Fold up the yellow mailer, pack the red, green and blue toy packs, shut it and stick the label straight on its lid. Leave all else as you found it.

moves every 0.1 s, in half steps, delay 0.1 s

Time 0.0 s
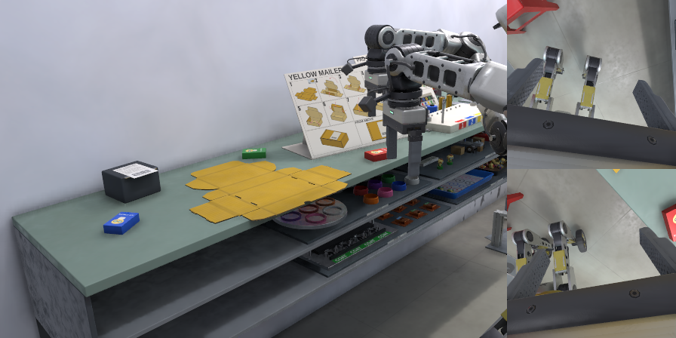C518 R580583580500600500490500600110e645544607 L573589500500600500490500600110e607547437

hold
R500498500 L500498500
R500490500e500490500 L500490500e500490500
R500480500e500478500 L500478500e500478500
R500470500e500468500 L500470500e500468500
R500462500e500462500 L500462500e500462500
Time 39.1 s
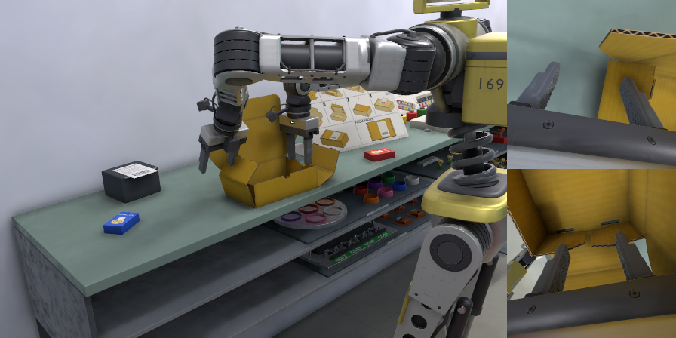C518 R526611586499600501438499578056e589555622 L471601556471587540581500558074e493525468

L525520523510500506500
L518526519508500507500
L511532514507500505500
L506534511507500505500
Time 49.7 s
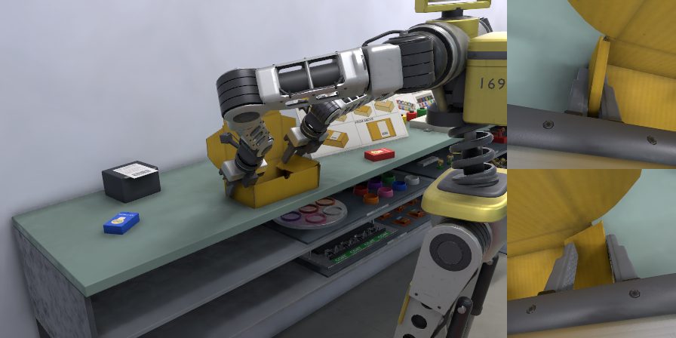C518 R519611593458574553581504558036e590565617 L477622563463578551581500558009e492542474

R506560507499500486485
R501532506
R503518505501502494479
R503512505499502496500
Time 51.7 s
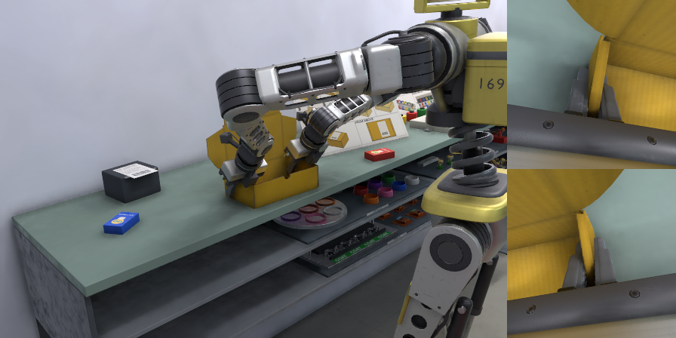C518 R520619593463576553581500558009e590568616 L477622563463578551581500558009e492542473

hold
hold
hold
R496514499500500500506 L495510497502500502519
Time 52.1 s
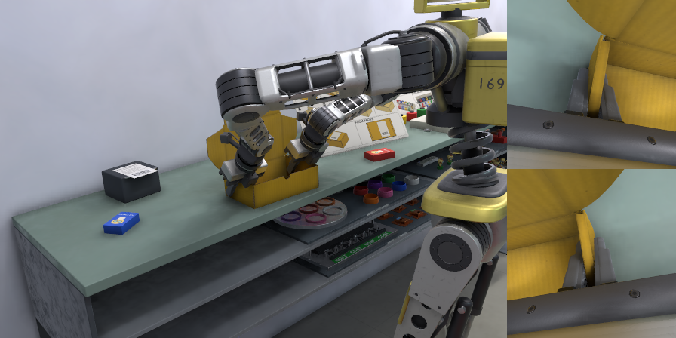C518 R520619593463576553581500558008e590568616 L477622563463578551581500558009e492542473

R496522499 L495502497
R498532498500500498506 L496496499
R498534498498500498500e499506496 L497486497
R500534502 L506466489e499478478
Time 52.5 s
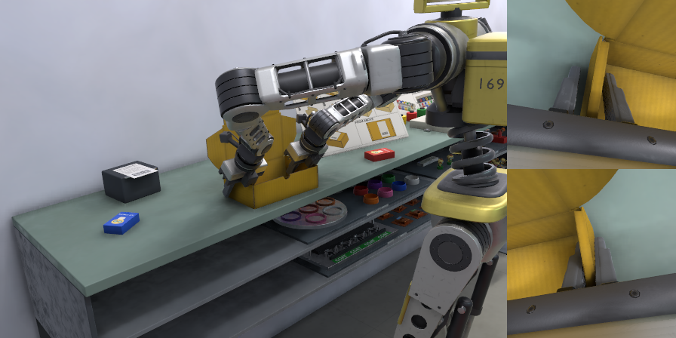C518 R520621593463576552581500558009e590569615 L477621562463577551581500558028e492542473

R503536503 L515446474502500502500e501468459
R503538505 L519428457e505456440
R503538505504500501506 L509422447500496500500
L460452449498484498500
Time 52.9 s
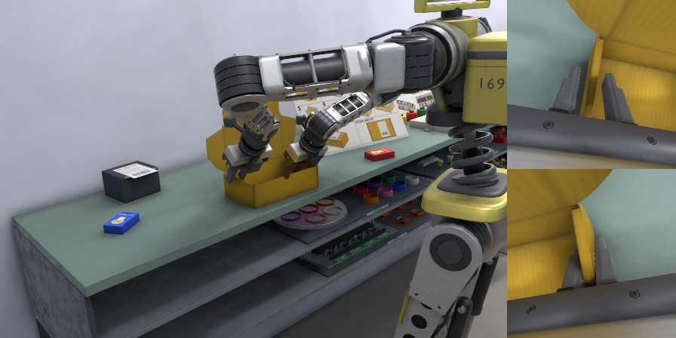C518 R520622593463578551581501558010e590569615 L481608555462576553581500558028e493535464

R503538505504500501500 L409490456497474497540
L381510460497470495540
L377512459497470495540e500492502
R504536507 L379512459497470497534e498492509
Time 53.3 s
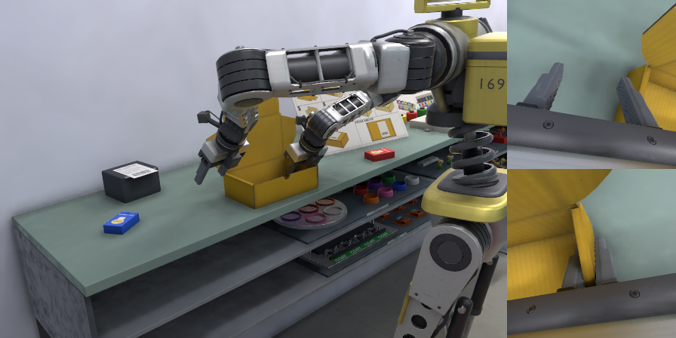C518 R520622593463578550581501558010e590569616 L462605545455578543569499573075e494532456

L381512460497470497500
L383514460497470497500
L383512460497470497500
L383512460495470497500
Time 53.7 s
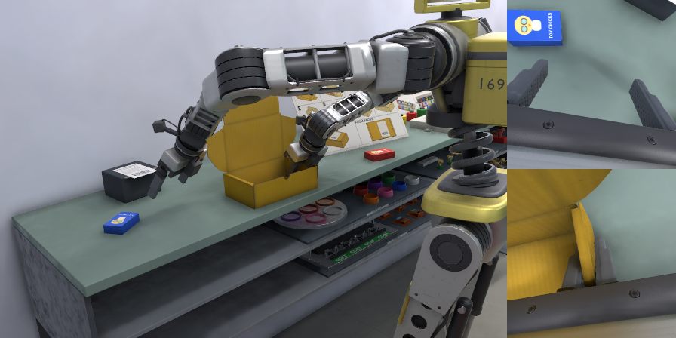C518 R520623593463578550581501558009e591569616 L437607535449580531551499586100e494531459

L385512461495472497500e491512553
L401512466498476498500
L423510474500480498500
L458508486
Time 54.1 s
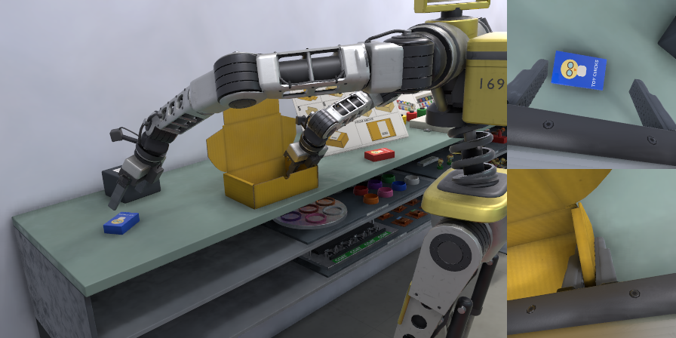C518 R520623593463578550581501558009e591569616 L415609527446582519533500594100e492535470

L485504497498496500500
hold
L499504504
hold
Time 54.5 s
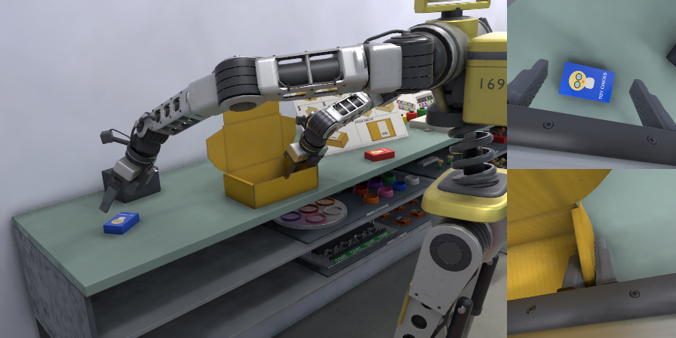C518 R520623593463578550581501558009e591569616 L411609526445582517530500596100e492537473

R504534507507500503518 L498508502
R504524507 L498522502500502500500
R504510507 L500540500
R504498507 L500550500500502500500
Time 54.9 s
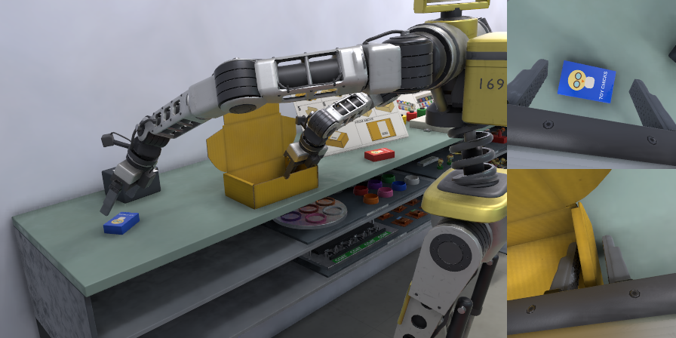C518 R520623593464579549581501558027e591569616 L412612526445582517530500595100e492538473

R503484505 L500550500
R510466492507500503500 L500542500
R517446476 L500532500500500500493
R527428462e486480501 L500518500
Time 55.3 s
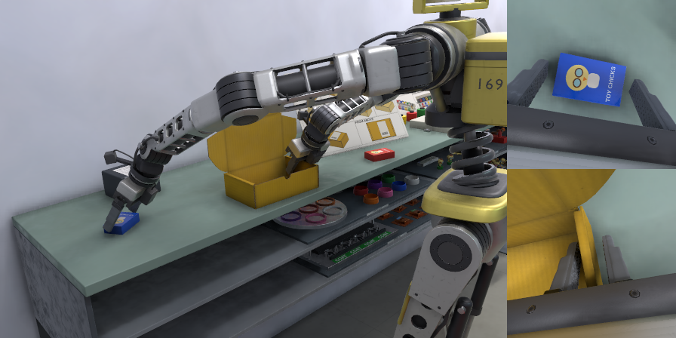C518 R522617592463577552581500558027e591568616 L411622526445582518531500595100e492544476

R539422461500496498500e487474507 L502506500500500500493
R558444494497480488500
R577474535495462478540 L500500500500500500493
R588492559492452473540
